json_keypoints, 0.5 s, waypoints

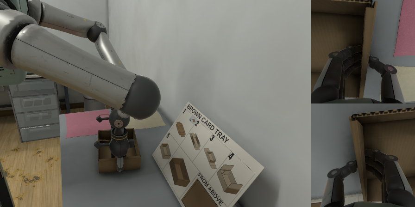R 387 -130 20, 0 0 -100, 20 98 0, 6, tips 0 -13 140, 23 11 143, 0 11 143, -23 11 143. L 434 72 18, 1 -1 -100, 20 98 -1, 6, tips 0 13 143, 23 -11 144, 0 -11 144, -23 -10 145. Base. Camera 202 -793 670, 39 80 -45, 91 -41 8
{"right": {"points": [386.8, -129.8, 140.3, 384.2, -143.0, 20.4, 389.5, -117.5, 20.3], "thumb": [0.0, -12.8, 140.0], "index": [23.0, 10.7, 143.1], "middle": [0.0, 11.0, 142.9], "ring": [-23.0, 11.0, 143.3]}, "left": {"points": [432.6, 72.9, 138.2, 436.2, 84.8, 18.1, 430.9, 59.0, 18.3], "thumb": [0.0, 13.0, 143.3], "index": [23.0, -11.1, 144.3], "middle": [0.0, -10.9, 144.4], "ring": [-23.0, -10.5, 144.6]}, "base": [0.0, 0.0, 0.000]}

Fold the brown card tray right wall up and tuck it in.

{"right": {"points": [386.9, -128.0, 132.4, 384.3, -137.5, 12.4, 388.5, -117.6, 12.5], "thumb": [0.0, 7.1, 130.7], "index": [23.0, 4.3, 140.9], "middle": [0.0, 4.5, 140.4], "ring": [-23.0, 4.0, 141.0]}, "left": {"points": [431.7, 73.5, 140.2, 435.6, 86.8, 20.1, 430.0, 59.4, 20.2], "thumb": [0.0, 14.0, 143.3], "index": [23.0, -12.1, 144.3], "middle": [0.0, -11.6, 144.1], "ring": [-23.0, -10.4, 145.1]}}
